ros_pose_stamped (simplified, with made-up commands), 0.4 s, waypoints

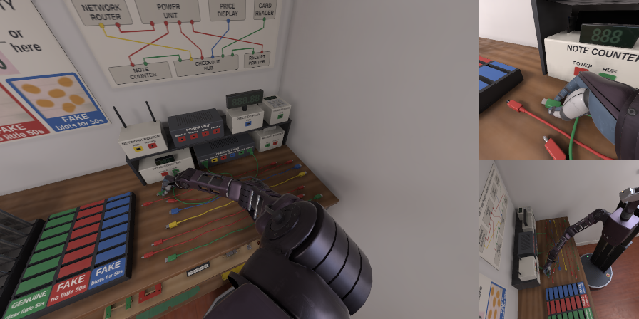R 622 -176 12, 25 59 -77, 92 -39 0, 6, tips 13 26 105, 13 52 106, 5 37 62, -8 34 56, -18 33 50. Base. Head -52 45. Camera 100 -66 623, 44 -56 -71, -79 -61 0
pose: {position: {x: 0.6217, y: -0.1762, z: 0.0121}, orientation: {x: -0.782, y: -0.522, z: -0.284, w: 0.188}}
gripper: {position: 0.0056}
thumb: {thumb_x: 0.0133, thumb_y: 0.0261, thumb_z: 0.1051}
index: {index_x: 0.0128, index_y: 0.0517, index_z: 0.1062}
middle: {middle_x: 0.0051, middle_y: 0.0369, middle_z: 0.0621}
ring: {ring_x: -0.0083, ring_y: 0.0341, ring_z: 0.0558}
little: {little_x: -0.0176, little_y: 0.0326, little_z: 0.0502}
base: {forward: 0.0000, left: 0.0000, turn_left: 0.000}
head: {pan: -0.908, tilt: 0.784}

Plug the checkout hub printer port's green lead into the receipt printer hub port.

pose: {position: {x: 0.6011, y: -0.2075, z: 0.0523}, orientation: {x: -0.822, y: -0.460, z: -0.281, w: 0.182}}
gripper: {position: 0.0000}
thumb: {thumb_x: 0.0138, thumb_y: 0.0405, thumb_z: 0.1001}
index: {index_x: 0.0158, index_y: 0.0349, index_z: 0.1005}
middle: {middle_x: 0.0051, middle_y: 0.0369, middle_z: 0.0575}
ring: {ring_x: -0.0083, ring_y: 0.0341, ring_z: 0.0528}
little: {little_x: -0.0167, little_y: 0.0326, little_z: 0.0470}
base: {forward: -0.0002, left: 0.0000, turn_left: 0.000}
head: {pan: -0.906, tilt: 0.784}
